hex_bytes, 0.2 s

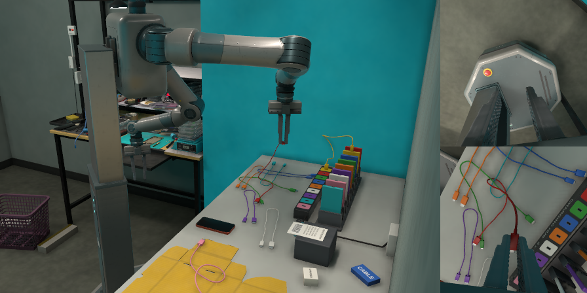R 258 557 1579, 0 100 -4, 100 -1 -1, 12. L -414 869 1905, 6 97 -23, 97 0 26, 40. Base. Camera 1605, 0 35 94, 100 0 0

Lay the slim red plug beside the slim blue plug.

8DF79E5E48067F17F2FFF800800800800800800AF5800800800
